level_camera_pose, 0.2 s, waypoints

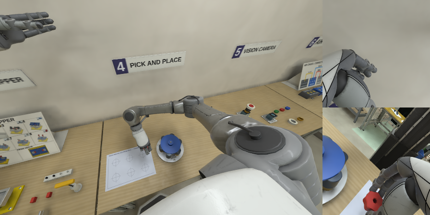R -92 645 293, -1 100 0, 48 0 -88, 32, tips 15 26 134, 26 74 136, 7 74 135, -11 47 60. L -381 48 436, 90 -9 43, 43 -1 -90, 104, tips 9 10 133, 25 -112 135, 7 -113 135, -11 -113 131. Camera 761, 0 71 70, 100 0 0
R477661323499600500548500412032t500500500i500500500m500500500r500500500 L405512359590491543543499410104t500500500i500500500m500500500r500500500

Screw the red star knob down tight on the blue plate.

R486659326500600500562499422017t502528491i497484495m500487495r500499500
